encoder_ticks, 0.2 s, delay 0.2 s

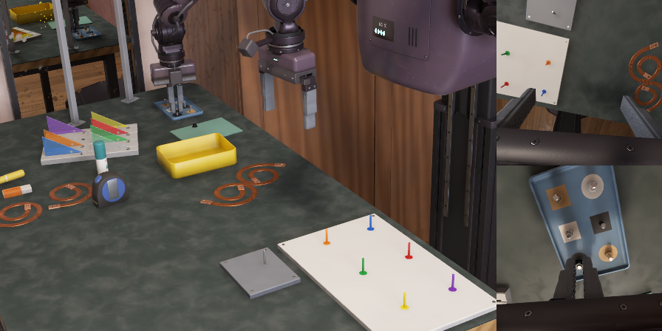R joints 3 103 -55 72 -42 27 7, 237 -712 26, 0 0 -100, -94 34 -1, 9. L joints 150 -1 -128 113 -31 42 -154, 374 -34 248, 0 0 -100, 0 -100 0, 110. Torso joints 708. Base. Camera 1212 1092 811, -50 -75 -43, -82 57 -6
2083,3225,1422,2868,1571,2355,2128,9,3754,2032,591,3332,1697,2527,300,110,708,0,0,2048

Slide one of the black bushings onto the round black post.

2076,3209,1428,2855,1572,2349,2123,0,3754,2032,591,3332,1697,2527,300,110,708,0,0,2048
